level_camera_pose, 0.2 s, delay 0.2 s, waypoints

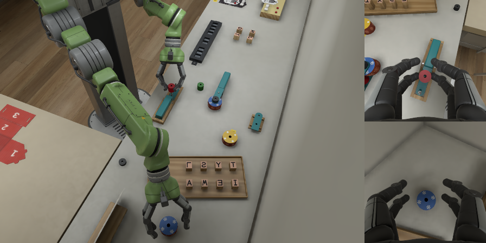R -35 796 189, 17 75 -64, -97 0 -25, 73, tips 18 -45 147, 18 44 147, -18 44 147, -18 -44 147. L -43 794 704, -5 78 -62, -100 0 9, 21, tips 18 19 146, 18 -18 146, -18 -19 147, -18 19 147. Base. Camera 874, 0 83 56, 100 0 0
R491699297517575436403500475073t500500500i500500500m500500500r500500500 L489699426495578438400500509021t500500500i500500500m500500500r500500500 B500500500

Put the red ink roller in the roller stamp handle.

L489701426495578438400500509021i500499500m500506498r500494499
